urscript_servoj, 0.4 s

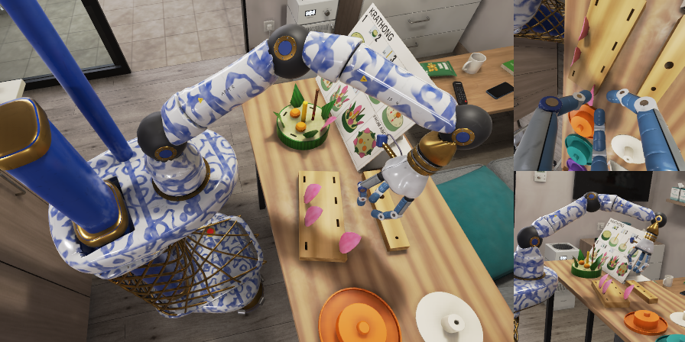R joints 12 56 -56 66 27 94 -27, 408 -342 156, -38 10 -92, 74 -56 -37, 27, tips 0 -22 147, 18 10 147, -18 11 147. Torso joints 571. Base. Camera 55 -512 795, 23 49 -84, 88 -48 -4
servoj([0.2165, 0.9718, -0.9786, 1.1587, 0.4748, 1.6489, -0.4631])
rq_move(207)
set_thumb([0.000, -0.022, 0.147])
set_index([0.018, 0.010, 0.147])
set_middle([-0.018, 0.011, 0.147])
set_torso([0.571])
set_base([0.000, 0.000, 0.0000])

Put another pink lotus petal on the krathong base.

servoj([0.3391, 1.0750, -0.9384, 1.0773, 0.4182, 1.6210, -0.5921])
rq_move(208)
set_index([0.018, 0.011, 0.146])
set_middle([-0.018, 0.010, 0.147])
set_base([0.000, 0.000, -0.0001])
